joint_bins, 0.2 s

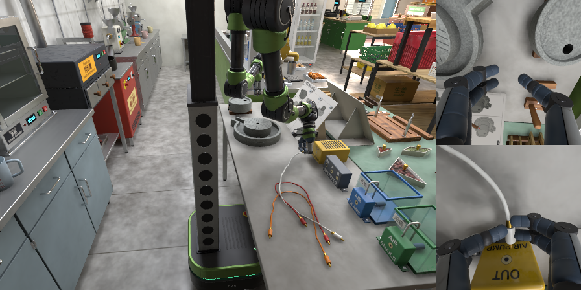R joints -43 15 63 -28 -106 -48, 410 21 36, -2 0 -100, 1 100 0, 5, tips 0 -10 126, 12 11 130, -12 14 131. L joints 54 -10 117 -23 -75 -145, 263 546 192, 0 0 -100, 0 100 0, 29, tips 0 24 145, 12 -22 147, -12 -22 147. Torso joints 741. Base. Camera -149 -1034 764, 8 85 -52, 99 -10 -1

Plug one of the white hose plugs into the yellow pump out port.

131 129 127 127 130 123 0 128 128 128 128 128 128 128 128 128 128 128 128 128 128 128 59 128 128 128 128 128 128 128 128 128 128 128 128 128
